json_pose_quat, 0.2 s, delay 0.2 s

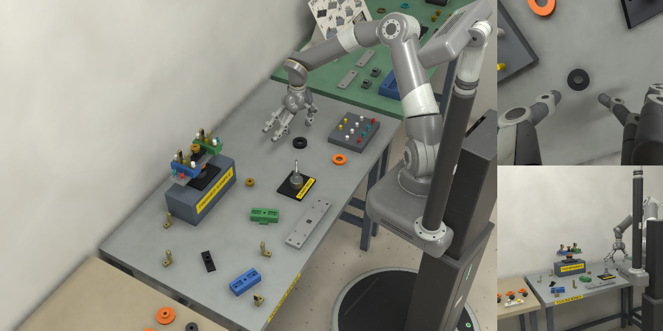R 624 -69 91, 0 0 -100, 32 95 0, 68, tips 0 -47 176, 30 121 161, 0 44 178, -30 125 157. Base. Camera -455 1213 1494, 53 -49 -69, -72 -69 -6
{"arm": {"position": [0.624, -0.069, 0.091], "rotation": [0.001, 0.165, 0.986, 0.001], "gripper": 0.068, "thumb": [0.000, -0.047, 0.176], "index": [0.030, 0.121, 0.161], "middle": [0.000, 0.044, 0.178], "ring": [-0.030, 0.125, 0.157]}, "base": [0.000, 0.000, 0.000]}

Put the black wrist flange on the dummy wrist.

{"arm": {"position": [0.624, -0.069, 0.079], "rotation": [0.002, 0.165, 0.986, 0.002], "thumb": [0.000, -0.046, 0.176], "index": [0.030, 0.123, 0.158], "ring": [-0.030, 0.125, 0.156]}}
